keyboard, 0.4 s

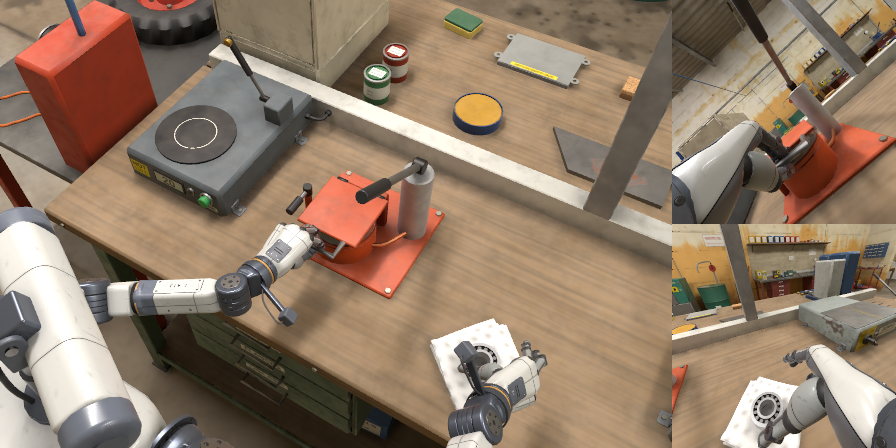R 260 1049 501, -10 75 66, 97 -9 25, 96, tips 15 -13 123, 24 105 125, 6 106 126, -10 40 66, -22 39 60. L -60 1084 765, 37 75 55, -51 66 -55, 0, tips 16 -41 124, 24 -54 126, 5 -50 123, -10 -43 56, -22 -42 51. Camera 1188, -1 80 60, 100 2 0

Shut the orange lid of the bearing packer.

L> a2 r1 s1 z22 thumb 0 16 0 index 0 -17 0 middle 0 -19 3 ring 0 1 2 little 0 1 1
